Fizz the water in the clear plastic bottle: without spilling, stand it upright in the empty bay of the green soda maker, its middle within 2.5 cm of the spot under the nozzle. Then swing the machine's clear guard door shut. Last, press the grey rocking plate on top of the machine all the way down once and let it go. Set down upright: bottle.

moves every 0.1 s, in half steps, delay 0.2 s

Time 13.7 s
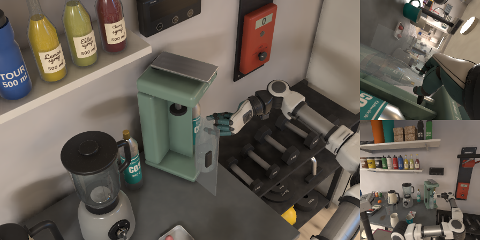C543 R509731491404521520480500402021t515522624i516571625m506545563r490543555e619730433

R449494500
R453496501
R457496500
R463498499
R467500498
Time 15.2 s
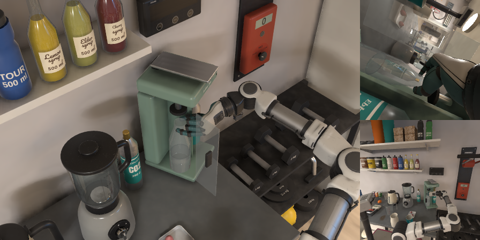C543 R490733493404521520480500402021t515522624i516571625m506545563r490543555e609731442

R503502497t501500500i500499500
R507500496t500498500i500502500
R511498495t500496500i500504500
R517498496e510496491
R526498496m500500501r500499501
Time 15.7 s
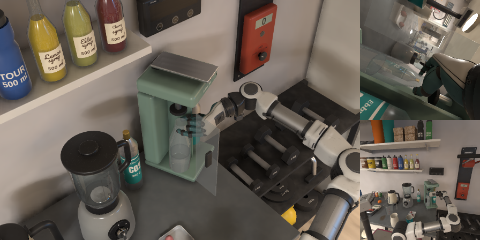C543 R491733493404521520480500402025t515519624i516573625m506545563r490543555e610731441

R532496496i500501500m500499505r500498504
R538496497m500499506r500497506
R550494494i499501500m500500506r500498506
R563492489m500500506r500499506
R572488484m500499505
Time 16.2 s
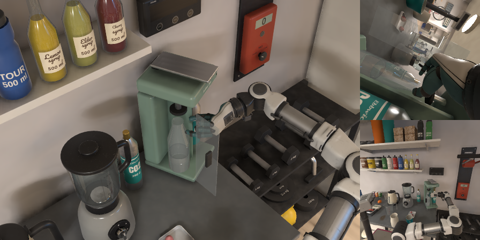C543 R499733492404521520479500402028t515517624i516575625m506544568r490540560e614731439

R576484481r500500503
R573480480e536492460
R563480480m500500501
R549482482
R532486486
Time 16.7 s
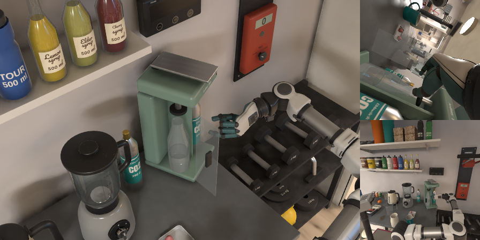C543 R519730488404521520479500402028t515517624i515576625m506543573r490540565e625730427

R515490492
hold
hold
hold
R502494483
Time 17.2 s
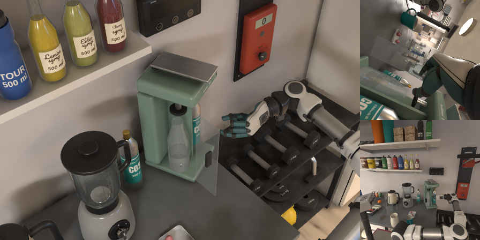C543 R524728487404521520479500402028t515517624i515576625m506543574r490540566e627730425

R504490466
R508484440500500498500
R511480417499500496500e537480441
R513476404e541476430
R513476400499500496500
R506478400
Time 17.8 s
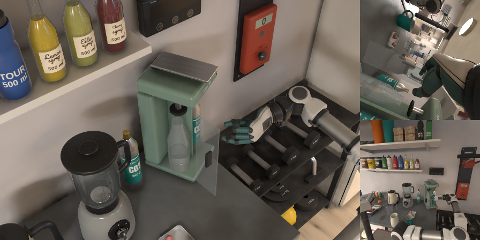C543 R525726474405522520479500402028t515517624i515576625m506543574r490540566e635726413

R495480402500498498500
R473486414500498498500
R450492424499498496500e503478479
R434496448e489474507
R430496476
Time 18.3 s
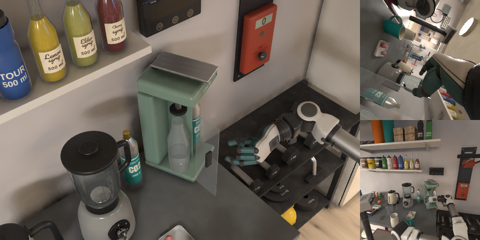C543 R523722451405525520479500402028t515517624i515576625m506543574r490540566e640722400

R445496511
R468498537
R501498553
R522496556
R533496558
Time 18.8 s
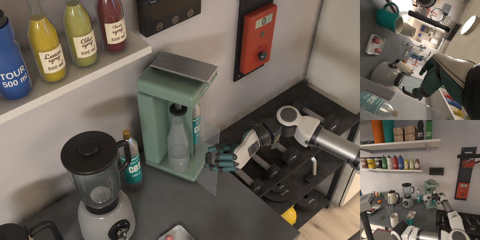C543 R510722451405526519480500402028t515517624i515576625m506543574r490540566e635719409

R531498558e488502519
R523496560
R511496563
R499498562
R488498561
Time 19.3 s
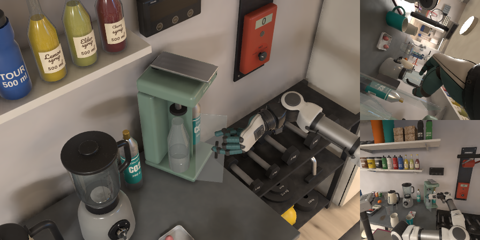C543 R517722467405526519480499402028t515517624i515576625m506543574r490540566e631721416

R478496555
R474496544
R474496529
R479496515
R482496509
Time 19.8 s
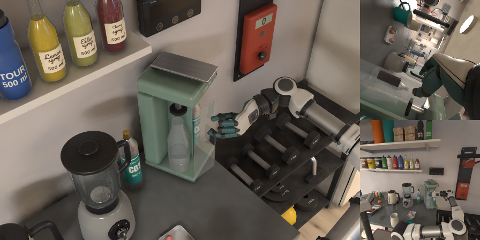C543 R513722482405526519480499402028t515517624i515576625m506543574r490540566e623722426

R485496506
R488498503
R492498500
hold
hold
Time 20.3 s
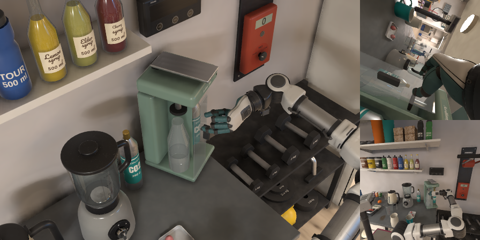C543 R509722484405526519480500402027t515518624i515576625m506543574r490540566e621722429

hold
R502490493t500504500i500495500e501490496
R512480489
R529462485500500498500t500504500i500495500
R540448486499504496500t500504500i500494500
R538428495498508492500t500504500i500494500
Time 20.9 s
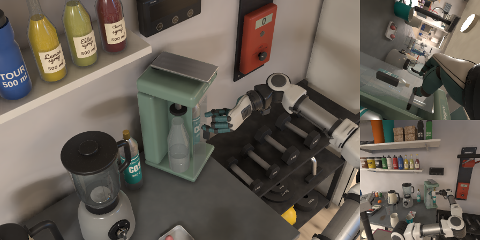C543 R510720484405526520480500402023t515520624i515573626m506543574r490540566e621720428

R531410509497512488500t500504500i500494500
R527400518495514487500t500504500i500494500e475424481
R524394523494516485500t500504500i500494500
R518396524496516484500t500504500i501494500
R512398524496516484500t500504500i501494500
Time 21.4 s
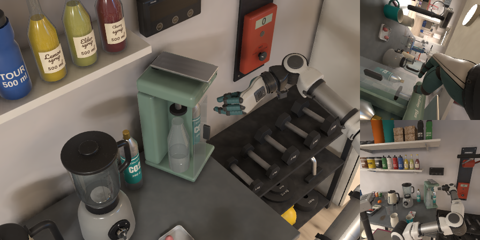C543 R519702485410534526472499404014t515526624i515565626m506543574r490540566e620707421

R494402524494516485500t500504500i501494500
R473414525495516487500t500504500i501494500
R452440524498512490500t500505500i501494500e434454516
R448472523498510492500t499505500i500495499
R455504519t500505500i500496499
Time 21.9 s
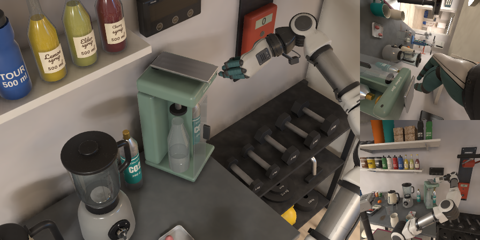C543 R519676494420548537458499409002t515532624i517555626m506544574r490540566e603687422

R468528512t500505500
R485538506t500505500
R492538500t500505500
R497532497t500502499
R499526494t501507498i501493498m500500499r500500499
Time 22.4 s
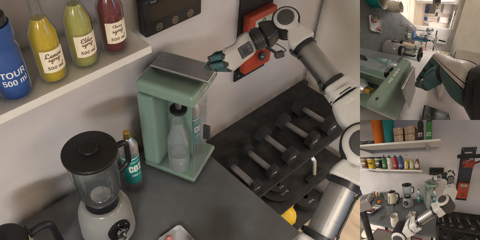C543 R511680498423550539455500411000t515538625i517551625m506544574r490540566e600687425

R501524496t501507497i502492497m500500497r500501498
R500524498t501512496i502488496r500500497
R500520498t502515494i503485494m500500497r500500497
R500514498m500500497r500500497
R500514498t502514495m500500497r500500497
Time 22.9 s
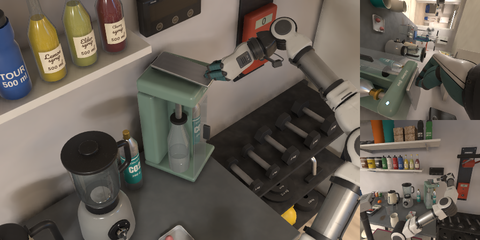C543 R511687498422550539455500411000t515540624i517551625m506544572r490540564e603690425

Rm500500497r500500497
Rt502511497i502489496m500500497r500501497
Rt501503499i501497499m500500497r500501497
Rt501502499i501498499r500501499
R500506498t500497499i500505501m500500501r500500501
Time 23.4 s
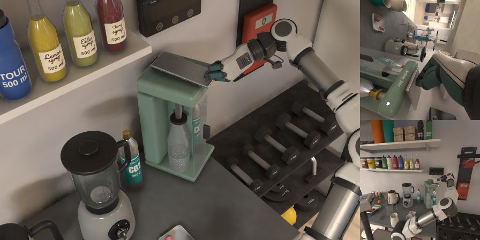C543 R511687498422549539455499411000t515540624i517550625m506544567r490541558e604690425

R500496498t500486500i499518502m500500506r500499506
R501476498t500480500i498525502m500499507
R502458493t500482500i498525500m500500506r500499506e481480497
R517452484i499523498m500500502r500500504
R535456477i500515497m500501502
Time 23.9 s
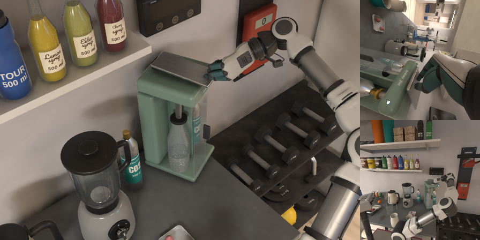C543 R511684498422550539455499411015t515524625i515565627m506543572r490540563e602688425

R558464469i500503499
R567472461i500496501m500500501
R570476460
R567478461t500501500
R549482472i500498500e520496472
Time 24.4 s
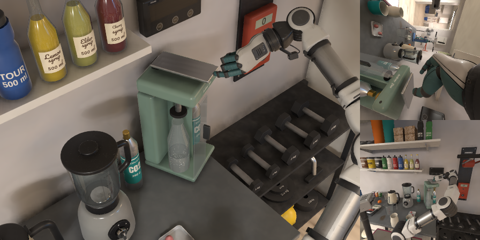C543 R524676492423550539455500411029t514517624i515578625m506544574r490540566e608686416

R534486479
R514492488
Ri500499500
hold
hold
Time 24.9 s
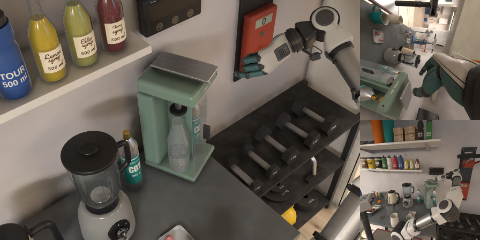C543 R533673487423550539455500411027t515518624i515576625m506543574r490540566e611685412

hold
hold
hold
hold
hold
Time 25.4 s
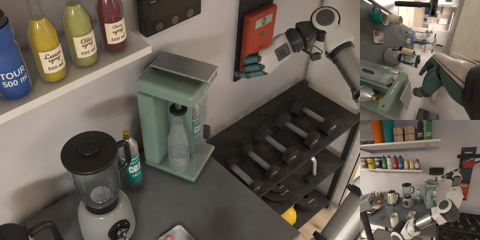C543 R533673487423550539455500411026t515518624i515575625m506543574r490540566e611685412

hold
hold
hold
hold
hold
